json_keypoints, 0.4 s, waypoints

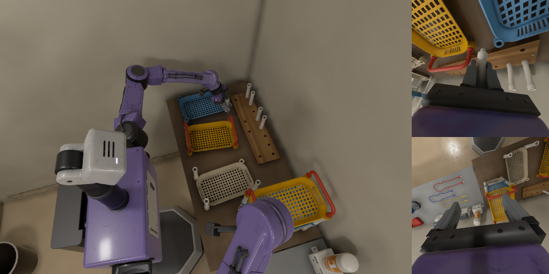R 390 -167 1398, 0 0 -100, 0 100 0, 94. L 500 526 951, 43 -25 -87, 51 86 0, 21. Base. Camera 292 -225 2051, 5 47 -88, 99 -15 -2
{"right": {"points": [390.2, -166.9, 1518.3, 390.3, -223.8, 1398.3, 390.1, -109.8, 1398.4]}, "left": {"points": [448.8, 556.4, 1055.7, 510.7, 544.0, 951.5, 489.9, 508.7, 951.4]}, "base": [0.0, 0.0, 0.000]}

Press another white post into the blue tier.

{"right": {"points": [389.8, -166.8, 1518.4, 390.0, -223.7, 1398.4, 389.9, -109.7, 1398.5]}, "left": {"points": [331.7, 573.2, 1057.9, 367.6, 524.4, 953.8, 349.8, 515.3, 953.9]}}
